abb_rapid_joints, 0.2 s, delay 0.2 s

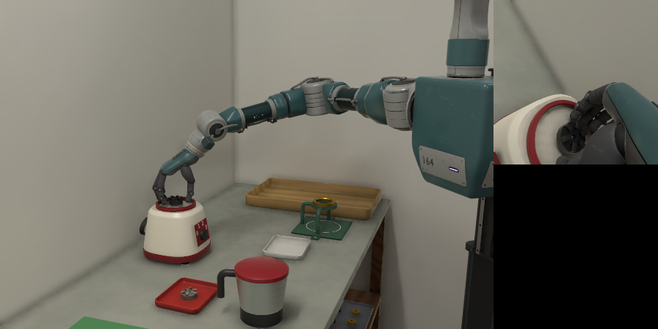R joints 76 84 -88 87 -103 43 -161, 534 -516 155, -1 0 -100, 98 -18 -1, 49, tips 15 15 124, 21 78 126, 4 79 126, -13 79 121, -28 81 109. Torso joints 732. Base. Camera 795 840 579, -32 -92 -23, -95 33 0
MoveAbsJ [76.3,84.0,-88.2,86.6,-102.9,42.9,-160.7], vmax, fine, tool0;
g_MoveTo 48.6;
Set_thumb [15.0,14.9,124.0];
Set_index [20.9,78.4,125.6];
Set_middle [3.9,78.7,125.6];
Set_ring [-12.7,78.7,121.4];
Set_little [-27.5,81.3,108.9];
Set_torso [732.1];
Set_base [0.0,0.0,0.0];

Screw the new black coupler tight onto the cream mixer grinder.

MoveAbsJ [76.3,84.0,-88.2,87.3,-105.1,43.6,-156.9], vmax, fine, tool0;
g_MoveTo 26.0;
Set_thumb [15.0,27.2,124.3];
Set_index [20.9,64.7,125.7];
Set_middle [4.0,64.9,125.6];
Set_ring [-12.7,66.3,121.4];
Set_little [-27.6,67.5,108.9];
Set_base [-0.1,0.0,0.0];
